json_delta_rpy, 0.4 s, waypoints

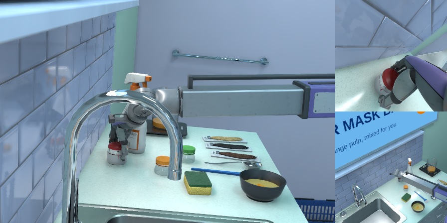R 845 370 951, 8 -6 -99, 80 -59 10, 78, tips 15 1 122, 21 94 122, 4 94 123, -13 94 120, -28 92 103. Camera 158 1519 1436, 40 -88 -25, -90 -44 9

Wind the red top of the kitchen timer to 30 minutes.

{"arm": {"position": {"x": -0.2, "y": 0.2, "z": 9.4}, "rotation": {"roll": 0.0, "pitch": -0.1, "yaw": 0.0}, "thumb": {"thumb_x": 0.1, "thumb_y": 0.0, "thumb_z": 0.0}, "index": {"index_x": -0.2, "index_y": -0.5, "index_z": 0.1}, "middle": {"middle_x": 0.1, "middle_y": 0.1, "middle_z": 0.0}, "ring": {"ring_x": 0.0, "ring_y": 0.6, "ring_z": 0.0}, "little": {"little_x": 0.1, "little_y": 0.9, "little_z": -0.1}}}
